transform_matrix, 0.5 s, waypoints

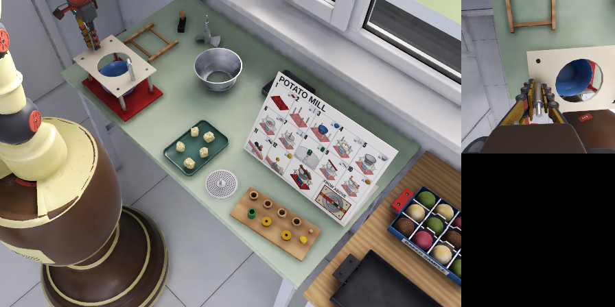R 521 101 167, -2 -1 -100, -44 -90 2, 14. Base. Camera -400 -725 1254, 50 17 -85, 33 -94 0
matrix: 0.896 -0.444 -0.022 0.521 -0.444 -0.896 -0.012 0.101 -0.014 0.021 -1.000 0.167; gripper: 0.014
base: 0.000 0.000 0.000

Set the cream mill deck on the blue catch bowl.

matrix: 0.896 -0.444 -0.028 0.520 -0.444 -0.896 -0.021 0.101 -0.015 0.031 -0.999 0.159; gripper: 0.008
